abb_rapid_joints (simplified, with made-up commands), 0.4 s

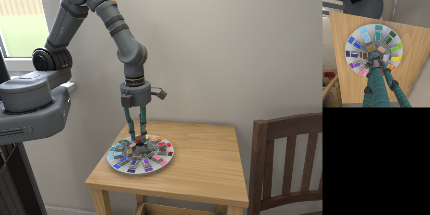R joints -64 100 33 118 -8 34 111, 395 -51 79, 0 1 -100, -40 92 1, 31. Torso joints 761. Base. Camera 307 -753 500, 22 89 -41, 97 -26 -4
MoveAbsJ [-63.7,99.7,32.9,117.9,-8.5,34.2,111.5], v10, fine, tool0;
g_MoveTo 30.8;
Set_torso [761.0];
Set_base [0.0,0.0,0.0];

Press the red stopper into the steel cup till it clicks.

MoveAbsJ [-63.9,99.9,34.4,118.1,-8.4,32.4,112.4], v30, fine, tool0;
g_MoveTo 23.4;
